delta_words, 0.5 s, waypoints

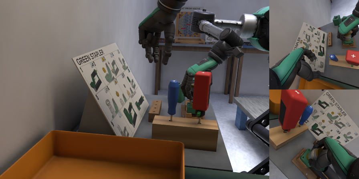R 219 275 895, -1 100 4, -100 0 -8, 30, tips 15 23 124, 21 67 125, 3 70 125, -13 63 122, -28 64 109. L 68 117 722, -2 99 -10, 44 -8 -90, 43, tips 15 -18 124, 24 -76 126, 7 -76 125, -10 -40 66, -22 -39 60. Base. Camera 1186, 1 27 96, 100 -2 0

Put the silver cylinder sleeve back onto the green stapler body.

R down 4 close 15t500513497i499492498m501494498r500500500 L right 0 open 1t500501500r500500500l501499500
